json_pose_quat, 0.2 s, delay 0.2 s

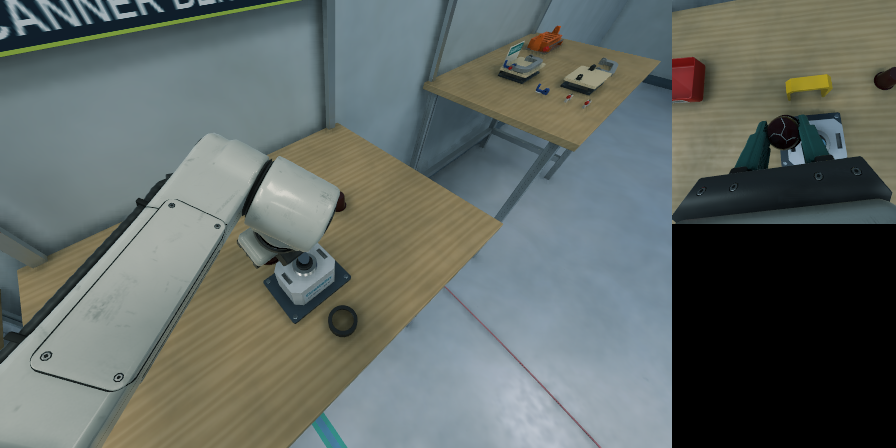R 801 153 1008, 49 16 -85, 32 -95 0, 40. Base. Head -26 51. Camera 510 161 1393, 57 -28 -78, -45 -90 0
{"arm": {"position": [0.801, 0.153, 1.008], "rotation": [0.041, -0.950, -0.155, -0.266], "gripper": 0.040}, "base": [0.000, 0.000, 0.000], "head": [-0.462, 0.887]}

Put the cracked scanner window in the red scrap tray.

{"arm": {"position": [0.824, 0.248, 0.998], "rotation": [0.057, -0.941, -0.205, -0.263], "gripper": 0.030}, "head": [-0.463, 0.886]}
